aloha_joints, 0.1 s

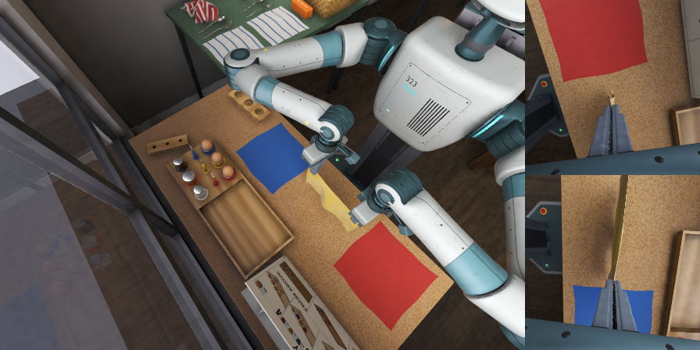R joints 88 29 -81 131 93 -97 18, 429 -86 150, 0 0 -100, 99 -11 0, 2. L joints 90 34 -85 129 -86 94 -1, 449 117 149, 0 0 -100, 99 -10 0, 2. Torso joints 661. Base. Camera 798 84 892, -27 -33 -91, -77 64 -1
[1.578, 0.601, -1.475, 2.256, -1.504, 1.641, -0.014, 0.02, 1.533, 0.510, -1.418, 2.285, 1.628, -1.694, 0.316, 0.02, 0.661, 0.000, 0.000, 0.000]

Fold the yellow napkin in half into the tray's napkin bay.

[1.592, 0.600, -1.464, 2.253, -1.481, 1.650, -0.015, 0.02, 1.549, 0.508, -1.406, 2.280, 1.653, -1.702, 0.316, 0.02, 0.661, 0.000, 0.000, 0.000]
